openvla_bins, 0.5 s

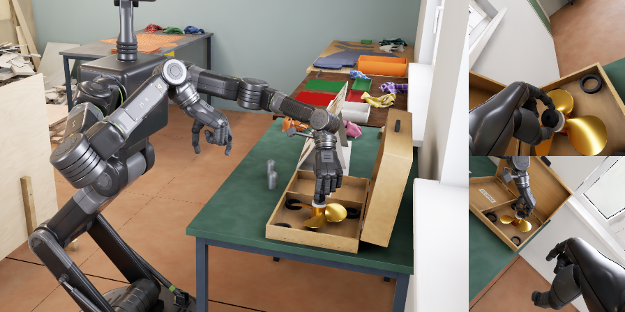R -56 -16 1360, -2 93 36, 99 6 -10, 41, tips 15 8 124, 15 85 126, 6 43 74, -10 40 66, -21 39 60. L 249 118 1534, -2 93 37, 0 -37 93, 12, tips 4 -27 124, 27 -64 125, 7 -44 70, -10 -40 63, -22 -40 57. Base. Camera 1556, 2 -93 -36

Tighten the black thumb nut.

128 128 128 128 128 128 110 128 128 128 128 128 128 128 128 128 128 128 128 128 128 128 128 128 128 128 128 128 27 121 139 129 134 119 130 128 128 128 128 128 128 128 128 128 128 128 128
